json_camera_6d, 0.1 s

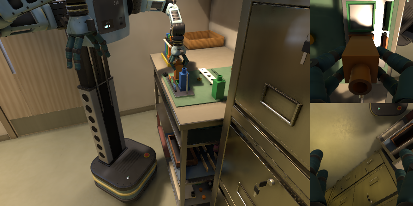R -217 -148 636, 6 85 52, 52 -47 71, 112, tips 19 -66 131, 19 66 131, -19 66 131, -19 -66 131. L 145 -222 1173, 7 85 52, -99 13 -7, 39, tips 19 27 130, 19 -29 131, -19 -28 131, -19 27 131. Base. Camera 1402, -6 -85 -52
{"right": {"position": [-0.217, -0.148, 0.636], "rotation": [-0.850, -0.234, 0.473, 0.524, -0.470, 0.710], "gripper": 0.112, "thumb": [0.019, -0.066, 0.131], "index": [0.019, 0.066, 0.131], "middle": [-0.019, 0.066, 0.131], "ring": [-0.019, -0.066, 0.131]}, "left": {"position": [0.145, -0.222, 1.173], "rotation": [0.128, 0.512, -0.849, -0.989, 0.125, -0.073], "gripper": 0.039, "thumb": [0.019, 0.027, 0.130], "index": [0.019, -0.029, 0.131], "middle": [-0.019, -0.028, 0.131], "ring": [-0.019, 0.027, 0.131]}, "base": [0.000, 0.000, 0.000]}

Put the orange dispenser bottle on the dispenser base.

{"right": {"position": [-0.217, -0.148, 0.635], "rotation": [-0.849, -0.233, 0.473, 0.525, -0.470, 0.710], "gripper": 0.112, "thumb": [0.019, -0.066, 0.131], "index": [0.019, 0.066, 0.131], "middle": [-0.019, 0.066, 0.131], "ring": [-0.019, -0.066, 0.131]}, "left": {"position": [0.145, -0.217, 1.177], "rotation": [0.128, 0.508, -0.852, -0.989, 0.127, -0.073], "gripper": 0.024, "thumb": [0.019, 0.005, 0.123], "index": [0.019, 0.006, 0.116], "middle": [-0.019, 0.008, 0.115], "ring": [-0.019, -0.007, 0.116]}, "base": [0.000, 0.000, 0.000]}
